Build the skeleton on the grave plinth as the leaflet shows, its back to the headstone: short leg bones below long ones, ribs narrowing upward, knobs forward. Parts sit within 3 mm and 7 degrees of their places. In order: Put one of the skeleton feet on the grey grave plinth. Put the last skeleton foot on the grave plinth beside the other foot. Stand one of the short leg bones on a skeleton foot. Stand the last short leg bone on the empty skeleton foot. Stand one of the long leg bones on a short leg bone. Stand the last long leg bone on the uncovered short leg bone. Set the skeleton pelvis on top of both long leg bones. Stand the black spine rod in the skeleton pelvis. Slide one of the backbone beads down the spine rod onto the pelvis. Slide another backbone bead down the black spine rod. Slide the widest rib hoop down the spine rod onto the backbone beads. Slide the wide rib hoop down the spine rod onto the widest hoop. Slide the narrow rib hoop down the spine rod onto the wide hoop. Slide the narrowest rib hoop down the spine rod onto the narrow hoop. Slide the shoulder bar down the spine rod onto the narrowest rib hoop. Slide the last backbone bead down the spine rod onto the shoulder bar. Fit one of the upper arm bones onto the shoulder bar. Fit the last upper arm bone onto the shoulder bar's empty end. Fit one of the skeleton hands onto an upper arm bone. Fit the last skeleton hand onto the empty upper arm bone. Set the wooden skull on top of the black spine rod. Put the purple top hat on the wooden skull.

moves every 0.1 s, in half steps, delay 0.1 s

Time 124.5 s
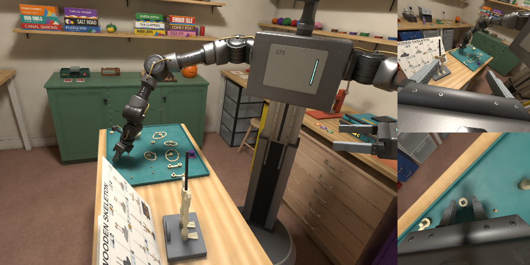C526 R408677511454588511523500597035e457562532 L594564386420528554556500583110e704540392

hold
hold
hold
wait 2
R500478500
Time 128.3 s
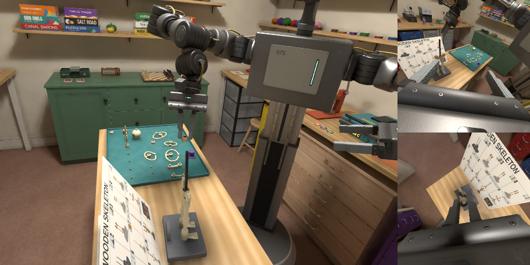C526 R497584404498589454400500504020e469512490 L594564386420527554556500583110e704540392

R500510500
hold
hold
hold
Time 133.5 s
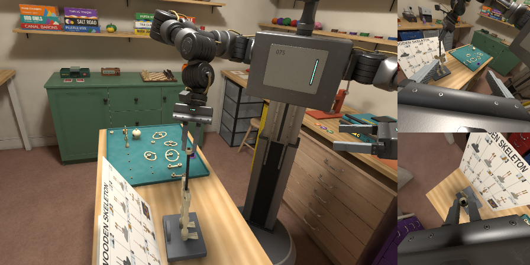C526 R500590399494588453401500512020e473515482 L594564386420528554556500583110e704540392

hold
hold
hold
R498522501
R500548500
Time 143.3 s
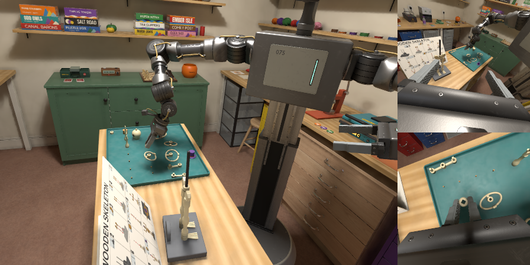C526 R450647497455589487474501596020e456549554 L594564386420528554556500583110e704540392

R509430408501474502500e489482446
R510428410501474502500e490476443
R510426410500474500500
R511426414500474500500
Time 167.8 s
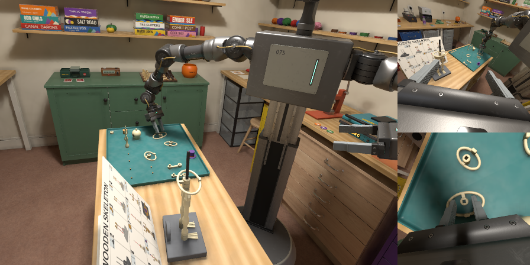C526 R455672581539588473443500418036e464555576 L594564386420527554556500583110e704539392

R500528500
R502516499
hold
hold
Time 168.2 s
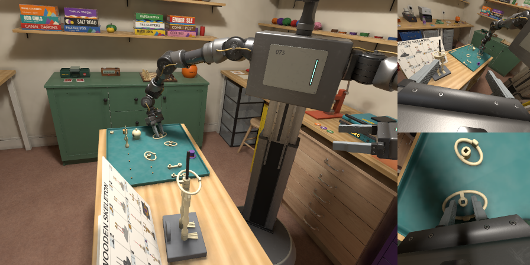C526 R455677581539588473443500418036e466564575 L594564386420528554556500583110e704539392

R499498503500500500475
hold
R500500500
hold
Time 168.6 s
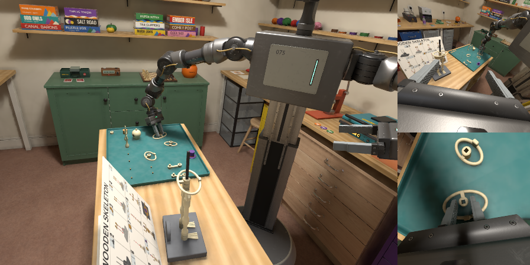C526 R455677582539588473443500418023e467564576 L594564386420528554556500583110e704539392

hold
hold
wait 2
R499478498
R499454492501502502500
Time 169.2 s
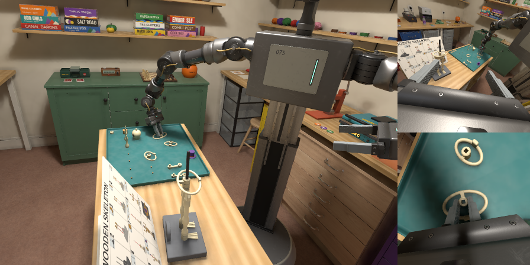C526 R455677581539588473443500418020e467564576 L594564386420528554556500583110e704540392

R503440463501514502500
R513442431500526500500
R519448406499532498500
R518454395499536498500
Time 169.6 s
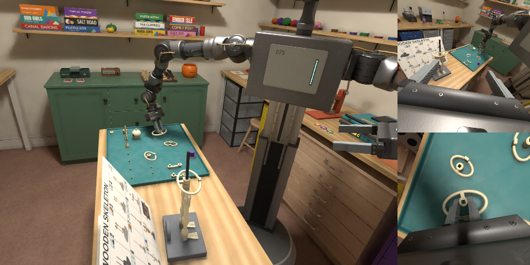C526 R456667574535589470436499424020e463547577 L594564386420528554556500583110e704540392

R515458392499538498500
R513460393499538498500
R514460390500538500500
R515460392500538500500
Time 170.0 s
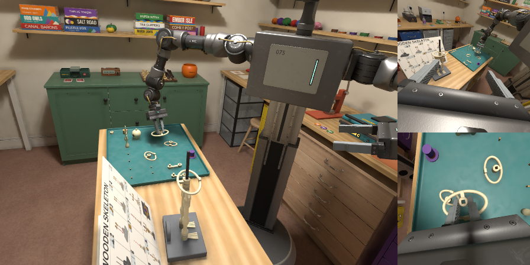C526 R459658552526588461418500443020e465535582 L594564386420528554556500583110e704540392

R515460392498540501500
R513460393498540501500
R513460393500538500500
R512462396499538498500
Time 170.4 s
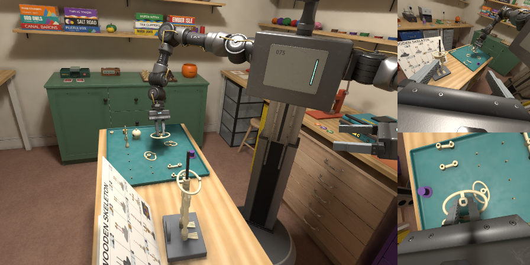C526 R462650530514588456405499469020e466530584 L594564386420528554556500583110e704540392

R514462395497538499500
R515460392498538501500
R516460394500538500500
R515460397500538500500
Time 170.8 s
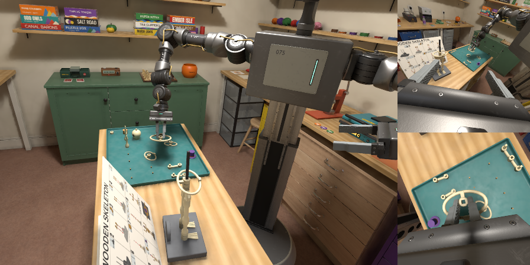C526 R465642508502588453400500496020e465532582 L594564386420528554556500583110e704540392

R517458396500538500500
R519458397500538500500
R523456400500538500500
R525454401500538500500
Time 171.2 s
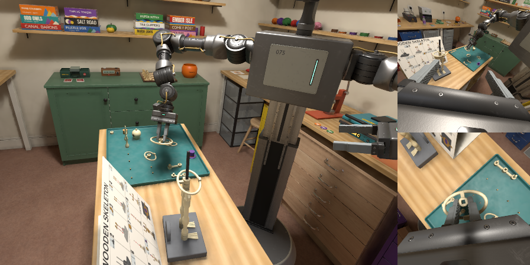C526 R468633487489588454403500523020e460540571 L594564386420528554556500583110e704539392

R529452404502538499500
R531452403502538499500e477524328
R532450406503536501500e485490311
R533448408503536501500e503456303
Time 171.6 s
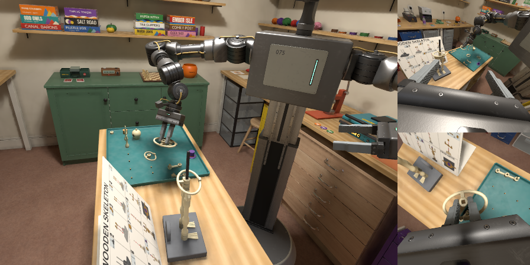C526 R474623467478588458412501548020e454549545 L594564386420528554556500583110e704540392

R538446410503536501500e520418302
R540444414503536501500e542392312
R543442419503534501500e561380334
R546440422503534501500e577380355
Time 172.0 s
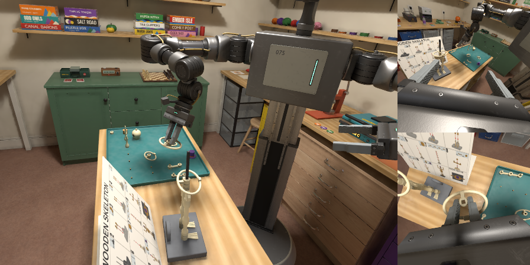C526 R482612447468588465426501568020e458535506 L594564386420528554556499583110e704540392

R548440426502534499500e590384378
R549438425500534500500e602384395
R552438426500532500500e611392410
R552438426500530500500e618402425
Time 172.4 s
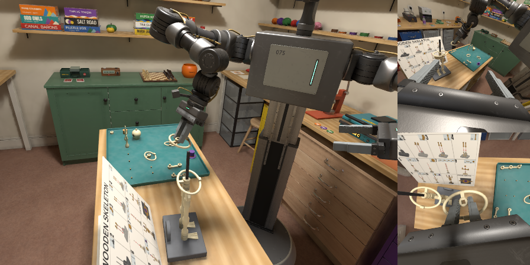C526 R491600431461588474445500583020e476510480 L594564386420528554556500583110e704540392

R552438426500530500500e623410438
R550440427500530500500e619432448
R548452432500528500500e605462455
R542470442499524498500e590480461
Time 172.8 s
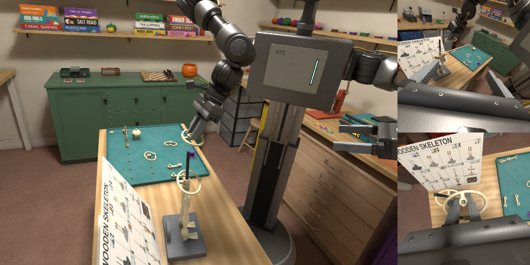C526 R502587416456588483464500593020e501492466 L594564386420527554556500583110e704539392

R525494462500516500500e561496470
R510512482500508500500
R503518497
R500510500
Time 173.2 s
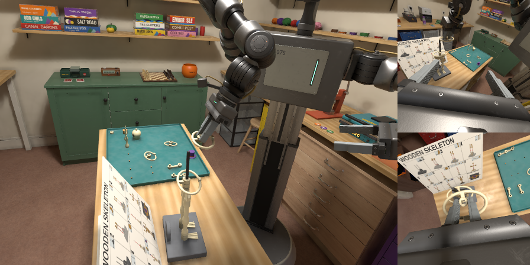C526 R508584407454588490477499597020e514491459 L594564386420527554556500583110e704539392

R498504501
hold
hold
hold
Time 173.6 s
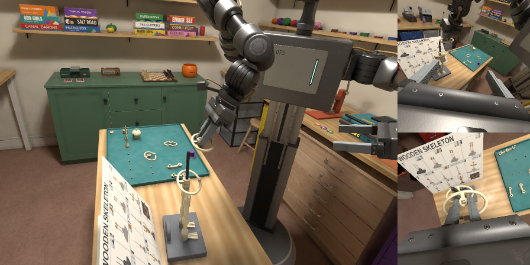C526 R508586407454588489477500597020e514492459 L594564386420528554556500583110e704540392

hold
hold
hold
hold
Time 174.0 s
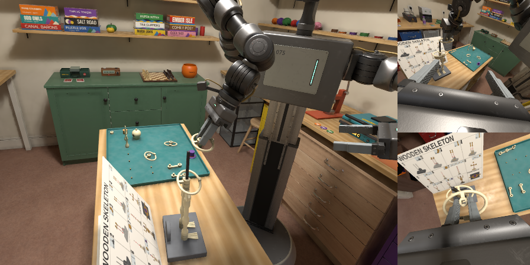C526 R508586407454588489476500597020e514492459 L594564386420528554556500583110e704540392

hold
R501500502
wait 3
R485500487
R472500473
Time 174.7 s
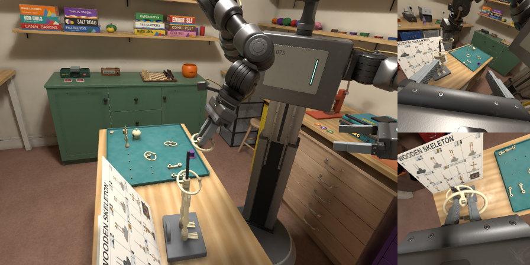C526 R508586407454588489476500597020e514492459 L594564386420528554556500583110e704540392

R465502465497498499500
R465504465
R473510475
R484516485
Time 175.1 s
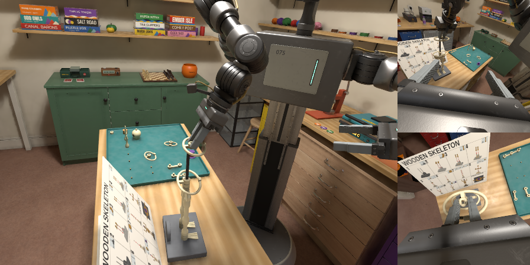C526 R501587400455588488476501597020e512495458 L594564386420528554556500583110e704540392

R495516494
R500514500
R501508502
hold
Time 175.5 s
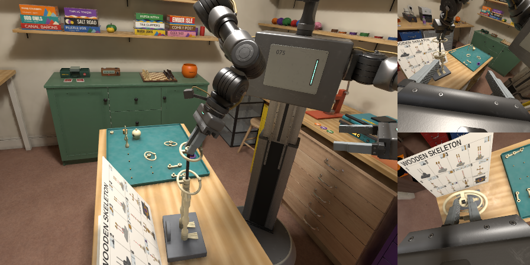C526 R500590399455588488476501597020e512498457 L594564386420527554556500583110e704540392

hold
R500522500
R500546500
R500570500
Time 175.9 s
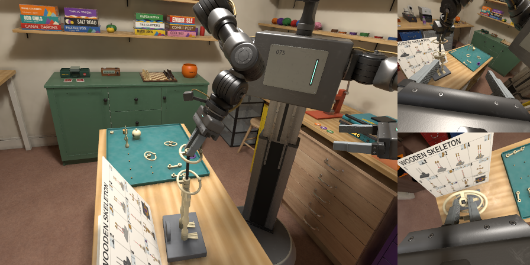C526 R500593399455588488476501597020e512499456 L594564386420528554556500583110e704539392

R500580500e491564480
R500576500e492564482
R498562501500500500500
R500542500
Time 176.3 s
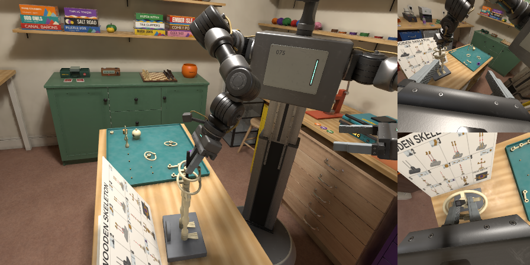C526 R500608399455588488476500597020e510511452 L594564386420528554556499583110e704540392

R501524502e496526495
R501510502e495516498
hold
hold
